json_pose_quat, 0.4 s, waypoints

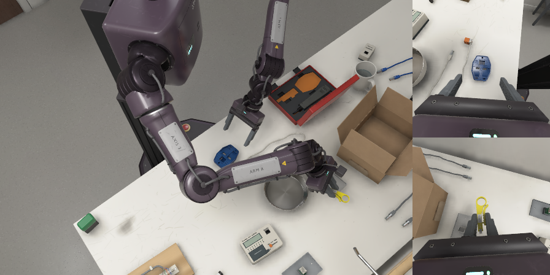R 627 -230 867, 52 -12 -85, -23 -97 0, 18. L 278 -85 833, -28 -52 -81, -88 47 0, 88. Base. Camera 475 -755 2151, -20 42 -88, 96 27 -9
{"right": {"position": [0.627, -0.230, 0.867], "rotation": [0.033, 0.954, -0.111, 0.276], "gripper": 0.018}, "left": {"position": [0.278, -0.085, 0.833], "rotation": [0.268, 0.489, -0.815, 0.160], "gripper": 0.088}, "base": [0.000, 0.000, 0.000]}

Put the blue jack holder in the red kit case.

{"right": {"position": [0.628, -0.229, 0.875], "rotation": [0.012, 0.959, -0.047, 0.280], "gripper": 0.000}, "left": {"position": [0.262, -0.122, 0.819], "rotation": [0.325, 0.472, -0.796, 0.194]}}
